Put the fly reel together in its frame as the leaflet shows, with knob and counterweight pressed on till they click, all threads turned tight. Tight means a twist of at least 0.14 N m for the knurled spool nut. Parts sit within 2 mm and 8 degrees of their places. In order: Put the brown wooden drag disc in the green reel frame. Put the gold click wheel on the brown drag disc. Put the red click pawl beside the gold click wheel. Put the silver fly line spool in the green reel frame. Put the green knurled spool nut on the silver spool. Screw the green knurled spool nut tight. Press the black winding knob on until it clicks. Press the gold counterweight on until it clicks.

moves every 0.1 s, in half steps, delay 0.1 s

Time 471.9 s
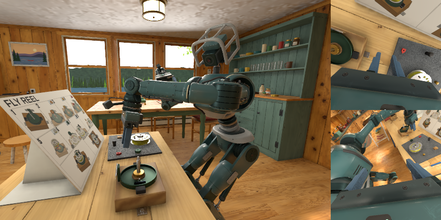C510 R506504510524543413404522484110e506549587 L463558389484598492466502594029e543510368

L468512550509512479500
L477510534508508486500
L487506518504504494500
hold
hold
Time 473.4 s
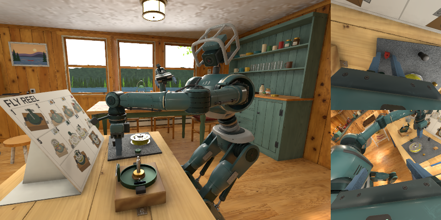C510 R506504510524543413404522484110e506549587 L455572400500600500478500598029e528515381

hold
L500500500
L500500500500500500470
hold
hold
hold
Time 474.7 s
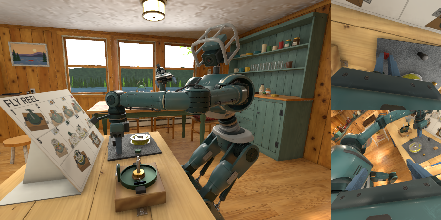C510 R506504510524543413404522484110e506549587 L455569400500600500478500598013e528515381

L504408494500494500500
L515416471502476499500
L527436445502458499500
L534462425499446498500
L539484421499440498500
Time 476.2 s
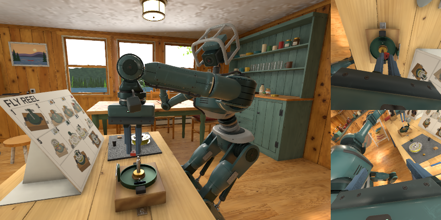C510 R506504510524543413404522484110e506549587 L481547347499600500400499494013e553506363

L523560453499474498500
L516546473500488500500
L506526487498496501500
hold
L500500500500500500500
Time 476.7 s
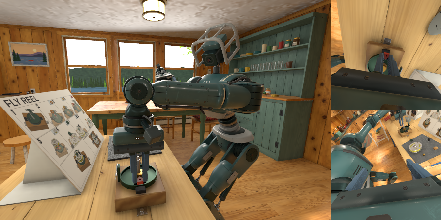C510 R506504510524543413404522484110e506549587 L486559337500600499403500477013e557509361

hold
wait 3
L496502518
L492504535
L491504540
L493504533501500502500
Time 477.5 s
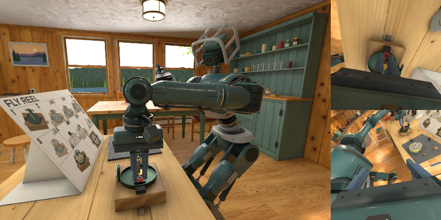C510 R506504510524543413404522484110e506549587 L485559341500600499403500477013e558510361

L496506518
L500508506
L501510502
L500510500
L500512500
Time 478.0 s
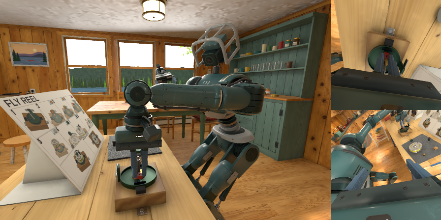C510 R506504510524543413404522484110e506549587 L484561346499600500403499477013e558511360

L500514500
L500510500
hold
hold
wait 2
L500500500500500500510
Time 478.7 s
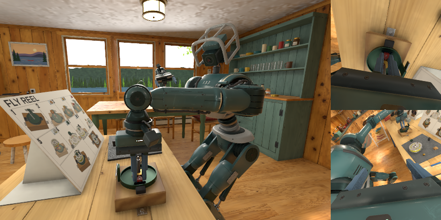C510 R506504510524543413404522484110e506549587 L484564346499600500403499477013e558511360

L500500500500500500509
hold
hold
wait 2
L500476500
L498452507498500501522
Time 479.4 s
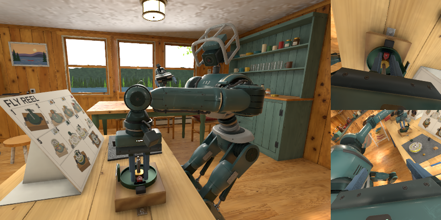C510 R506504510524543413404522484110e506549587 L484564346499600500403499477022e558511360

L494440530494504500500
L493444556489508498500
L489466581485512499500
L488492594482512498500
L488506599480512499500
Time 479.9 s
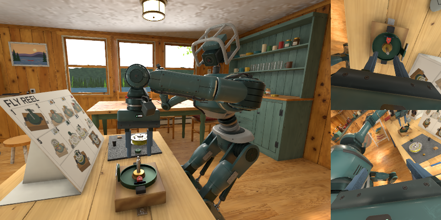C510 R506504510524543413404522484110e506549587 L482551357499600492402497482044e558507361

L486508599480514499500e470488516
L486508601480514499500e457486522
L486506601480514499500e450494527
L488508600482514498500e442496534
L486508601482514498500
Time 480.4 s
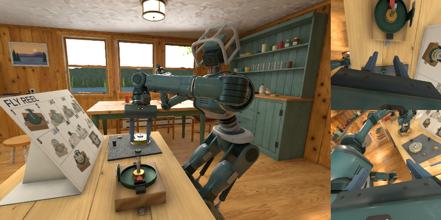C510 R506504510524543413404522484110e506549587 L479552384497596473400496496044e548505366

L486506599481514501500
L486506601481514501500e433472561
L485506604480514499500e434452574
L485504602480514499500e436448586
L486506599482512498500e441460593
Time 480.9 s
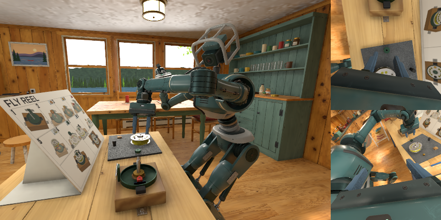C510 R506504510524543413404522484110e506549587 L475554412493590456401497510044e529499381

L487506592483512500500e449468594
L489504574487510500500e464470582
L492502554492508501500
L498500529496504500500
hold
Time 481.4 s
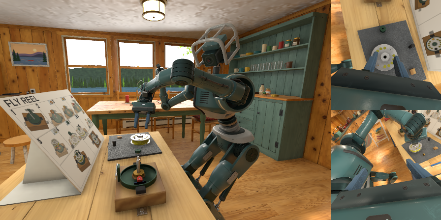C510 R506504511524543413404522484110e506549587 L472555434488582444402499520044e517491403

L500500500
hold
hold
L499512492
L498522484
L497528482500502500500
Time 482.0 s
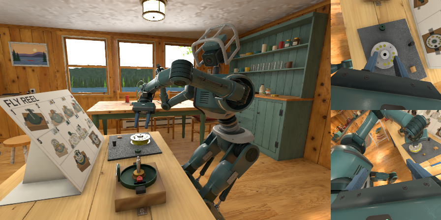C510 R506504511524543413404522484110e506549587 L472556435488582444402500520044e517491404

L497530486
L498528490
L498522494
L499514498
hold
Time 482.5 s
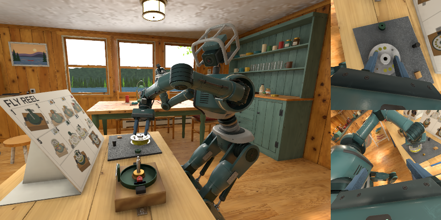C510 R506504510524543413404522484110e506549587 L471564431488582444402500521044e517495402

hold
hold
L500498500498500501460
L500498500498500501460
L500500500500500500460
L500500500500500500467
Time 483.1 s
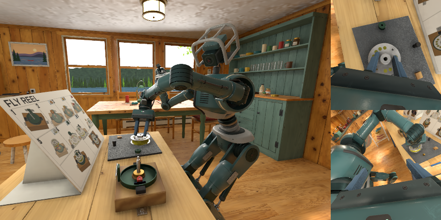C510 R506504510524543413404522484110e506549587 L471564431488581443402500521032e516495402

hold
hold
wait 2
L500476500
L500450496502504499500
L506434476503518501500
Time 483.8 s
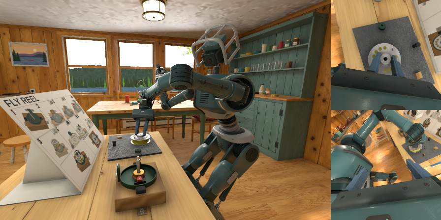C510 R506504510524543413404522484110e506549587 L471562431488581443402500521029e517494402

L513434450500534500500
L518450429500550500500
L521474418500560500500
L522488415500562500500e606498394
L524490416498562501500e621510400
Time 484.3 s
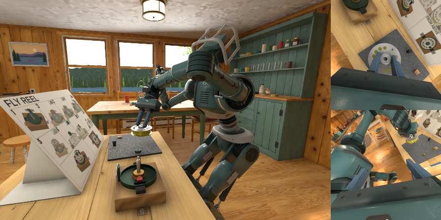C510 R506504511524542413404522484110e506549587 L474549419471582451413499550029e533486382

L525488418498564501500e632530406
L526488416500564500500e641546420
L526488416500564500500e646558435
L529490417500564500500e640562457
L529488419500562500500
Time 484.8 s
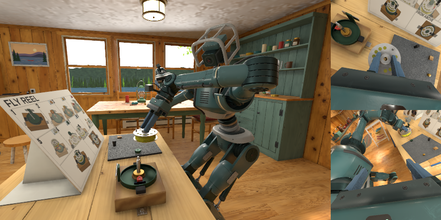C510 R506504510524543413404522484110e506549587 L482546394447582479462499593029e570496359

L530488420498562501500
L530488420498562501500
L530490420498562501500
L532490420498564501500
L534488419498566501500
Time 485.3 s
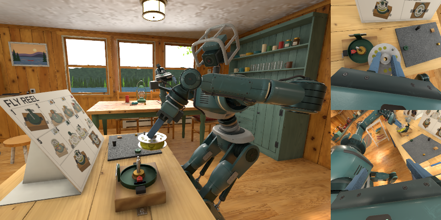C510 R506504510524543413404522484110e506549587 L490543372444582512519499598029e595509356

L535488421498564501500
L533488424498562501500
L528492436498552501500
L521494454498540501500
L512496474500522500500
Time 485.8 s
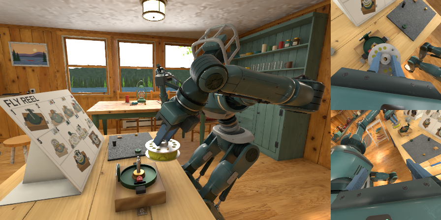C510 R506504510524543413404522484110e506549587 L499540351458582540569500572029e591508356

L504498492500508500500
L500500500
hold
hold
hold
hold
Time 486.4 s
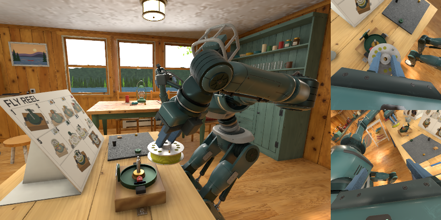C510 R506504510524543413404522484110e506549587 L501539348463582544576500565029e588507356

L479500506e481484501
L453502511
L435500516497500499500
L430504518
L438502517
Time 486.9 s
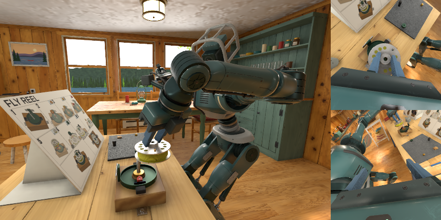C510 R506504510524543413404522484110e506549587 L490539351463582543576500565029e581502356

L454502513500498500500
L474512505
L492522501
L500526500
L502524499
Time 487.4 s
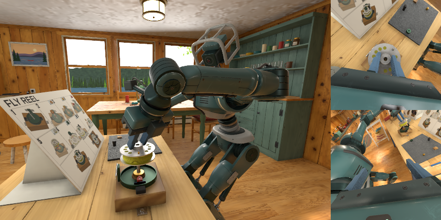C510 R506504510524543413404522484110e506549587 L481543353463582543576500566029e571501358

L502514499
L500504500
hold
hold
L500512500
L500524500
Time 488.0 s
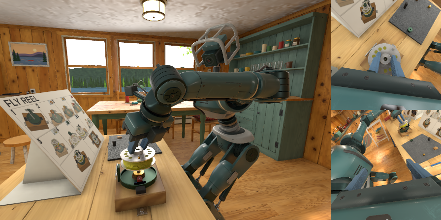C510 R506504510524543413404522484110e506549587 L481546353463582543576500566029e572502357

L500530500
L500528500
L500522500
L502516499
hold
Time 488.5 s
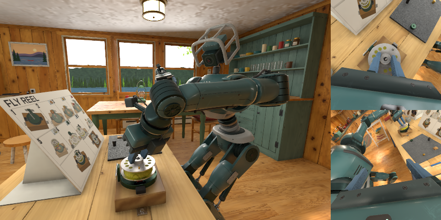C510 R506504510524543413404522484110e506549587 L481553353463582543576500565029e572504357

L500502500
hold
hold
L500502500500500500510
L500502500498500501509
hold
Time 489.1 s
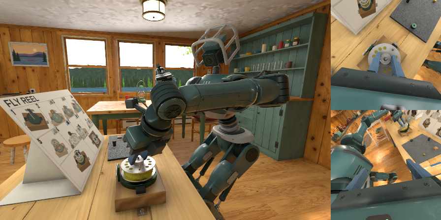C510 R506504510524543413404522484110e506549587 L481554353463582543576500565033e572505357

hold
hold
hold
L504476499501498497500
L505456502500492494504
L499464530497474486500e515476501
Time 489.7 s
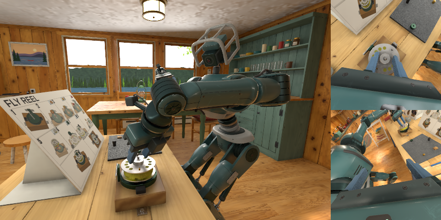C510 R506504510524543413404522484110e506549587 L482550353463583542575499567039e572504357

L491488563494458477500
L486510582491450471500
L482524588493446469500
L482528588493444469500
L484528589493444469500
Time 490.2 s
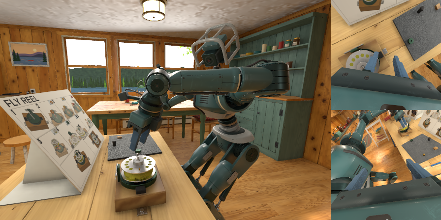C510 R506504510524543413404522484110e506549587 L479551371471593522539491591042e572498358

L487530590493444470500
L487530590493442470500
L486528588493444470500
L487524586494448472500
L491520567495460476500
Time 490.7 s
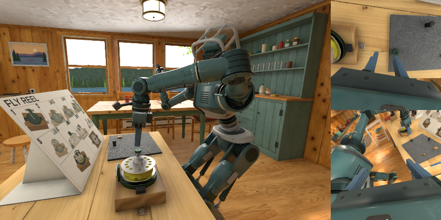C510 R506504510524543413404522484110e506549587 L475559396491600504486495599042e552489367

L494514547496472484500
L498506524499484492500
L500502506
hold
hold
hold
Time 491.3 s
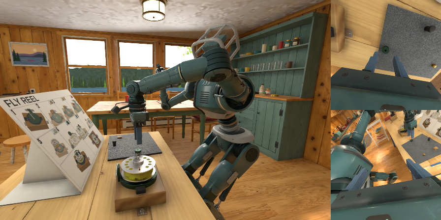C510 R506504510524543413404522484110e506549587 L474561404501600501468499595042e540487375

L499514498498500501500
L499530498
L499540498e493528494
L499540496498500501500e493534492
L499534496e495528493
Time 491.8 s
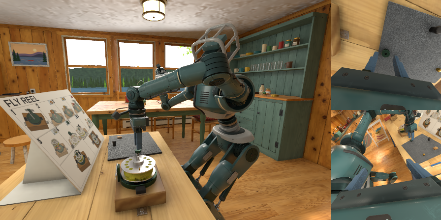C510 R506504511524543413404522484110e506549587 L474568404501600500468500595042e539490375

L498526501e497516497
L500514500
L500504500
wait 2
L500500500500500500460
L500500500500500500460
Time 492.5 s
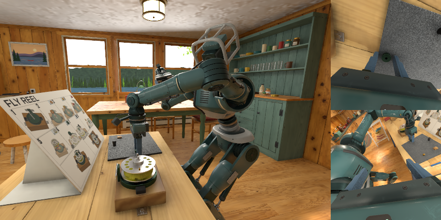C510 R506504510524543413404522484110e506549587 L473572404500600500468500595042e538494374

L500500500500500500461
hold
hold
hold
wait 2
L500478500
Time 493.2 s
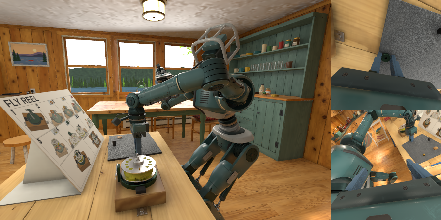C510 R506504510524543413404522484110e506549587 L473572404500600500468500595024e538494374

L501456497
L504436483500490500500
L506430466500476500500
L510444445500464500500
L512466429500456500500
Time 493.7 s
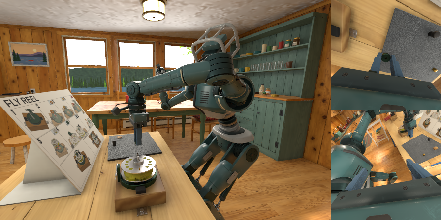C510 R506504510524543413404522484110e506549587 L474560400500600500460500591024e543489372

L514480422500450500500
L514482424500450500500
L514482424500450500500
L514482422499452498500
L512482423499452498500
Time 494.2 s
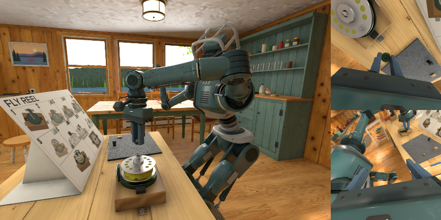C510 R506504510524543413404522484110e506549587 L478553380500600500423500564024e552489367

L513482425500450500500
L513482427500452500500
L514484433500458500500
L510486447500466500500
L508490463500476500500
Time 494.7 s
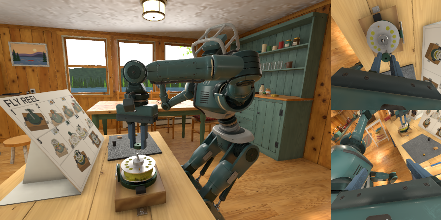C510 R506504510524543413404522484110e506549587 L481548360500600500403500525024e557490364

L503496480498488501500
L500500494497496499500
hold
hold
hold
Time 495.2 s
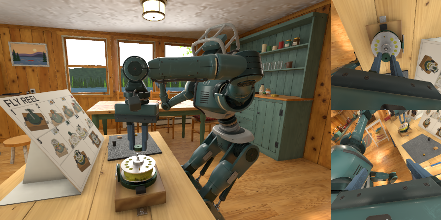C510 R506504510524543413404522484110e506549587 L482546355500600500401500513024e557490364

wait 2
L502504489
L502510478e500516496
L502512482e502518495
L500510494e500516496
L500506500e501508497
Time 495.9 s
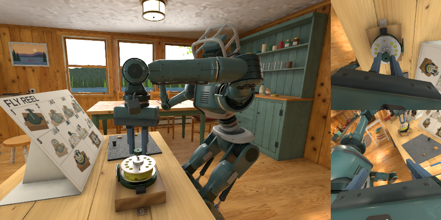C510 R506504510524543413404522484110e506549587 L483548351500600500401500513024e557492364

L500508500
L500510500
L500512500
L500508500
hold
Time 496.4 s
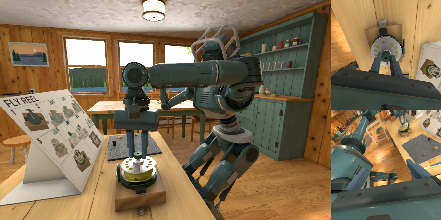C510 R506504510524543413404522484110e506549587 L483551352500600500401500513024e557494363

hold
L502502499498542501500
L502502499499584503500
L502502499500600500500
L500502500500602500500
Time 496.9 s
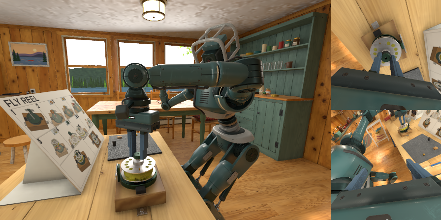C510 R506504511524543413404522484110e506549587 L483551352499600499414500551024e558495363

L500502500500602500500
L500502500500602500500e500500500
L500502500500602500500
L500502500500602500500
L500502500500602500500
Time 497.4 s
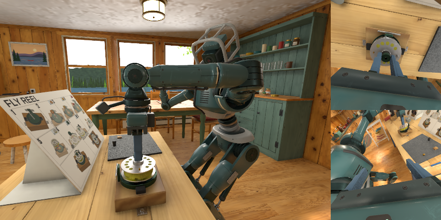C510 R506504510524543413404522484110e506549587 L483551352500600500494500600024e557496363

L500502500498602501500
L500502500498602501500
L500502500500602500500e503498501
L500500500501602502500
L500500500501602502500
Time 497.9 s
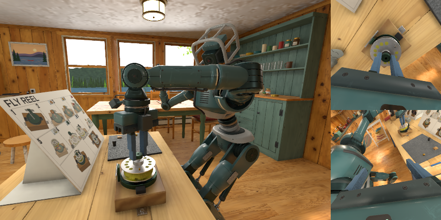C510 R506504510524543413404522484110e506549587 L483551352500600500578500562024e557497362

L500500500500600500500
L500500500498600501500
L500500500499602503500
L500500500501602502500e502498499
L500500500500602500500
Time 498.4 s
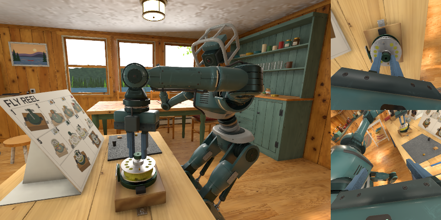C510 R506504510524543413404522484110e506549587 L482551352500600499596500472024e557499362

L500500500500602500500
L500500500501602502500
L500500500500596500510
L500500500500560500509
hold
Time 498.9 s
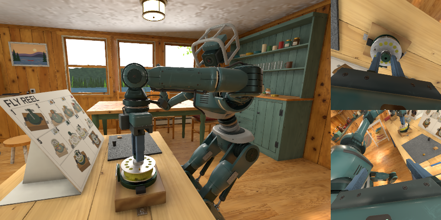C510 R506504510524543413404522484110e506549587 L482551352500600499537499407033e557499362

hold
hold
hold
L500500500500454500500
L500500500500408500500e501490502
L500500500500394500500
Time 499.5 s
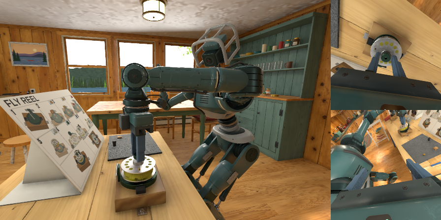C510 R506504510524543413404522484110e506549587 L482551352500600499555500416033e557499362

L498498501500394500500
L500500500502392499500
L500500500502390499500
L500500500500390500500
L500500500500392500500e503492501
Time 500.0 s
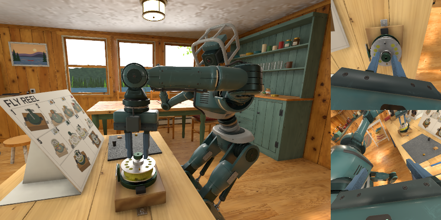C510 R506504510524543413404522484110e506549587 L482551352500600500600500503033e557498362

L500500500500392500500
L500498500500390500500
L500500500500392500500
L500500500500392500500
L500500500500392500500e501492502
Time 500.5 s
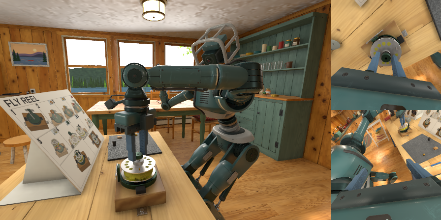C510 R506504510524543413404522484110e506549587 L482551352500600499549501587033e557497362

L500500500502392499500
L500500500500392500500
L500502500500392500500
L500500500500392500500
L500500500502390499500e499490503
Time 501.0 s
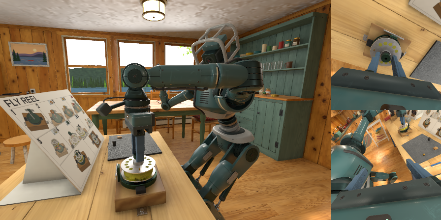C510 R506504510524543413404522484110e506549587 L482551351500600499451500587033e557496363

L500500500502390499500
L500498500500392500500
L501500502500392500500
L500500500500392500500
L500500500502392499500e497490503
